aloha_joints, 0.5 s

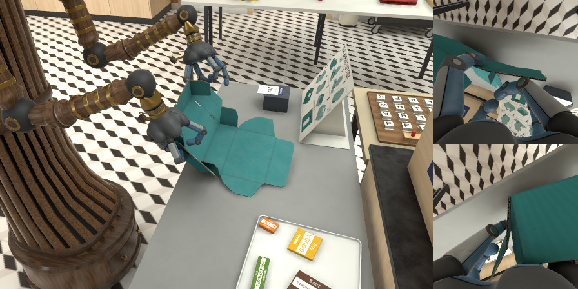R joints -6 6 -1 108 5 -92 -12, 664 -146 125, 35 13 -93, 87 32 38, 14, tips 0 0 179, 35 0 132, 0 34 132, -34 0 132. L joints -7 6 17 113 21 -99 -45, 654 225 178, 38 -32 -87, -65 57 -50, 0, tips 0 -20 147, 71 -2 182, 0 -35 132, -82 3 180. Torso joints 503. Base. Camera 967 -992 841, -18 78 -60, 97 23 0
[-0.124, 0.111, 0.305, 1.972, 0.369, -1.720, -0.779, 0.00, 0.000, -0.020, 0.147, 0.071, -0.002, 0.182, 0.000, -0.035, 0.132, -0.082, 0.003, 0.180, -0.108, 0.108, -0.011, 1.877, 0.092, -1.605, -0.218, 0.07, 0.000, 0.000, 0.179, 0.035, 0.000, 0.132, 0.000, 0.034, 0.132, -0.034, 0.000, 0.132, 0.503, 0.000, 0.000, 0.000]

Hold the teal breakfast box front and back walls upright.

[-0.122, 0.074, 0.307, 1.976, 0.398, -1.648, -0.811, 0.00, 0.000, -0.019, 0.147, 0.072, -0.003, 0.182, 0.000, -0.034, 0.133, -0.082, 0.003, 0.180, -0.114, 0.078, -0.018, 1.896, 0.070, -1.554, -0.218, 0.07, 0.000, 0.000, 0.179, 0.034, 0.000, 0.132, 0.000, 0.035, 0.133, -0.034, 0.000, 0.132, 0.503, 0.000, 0.000, 0.000]
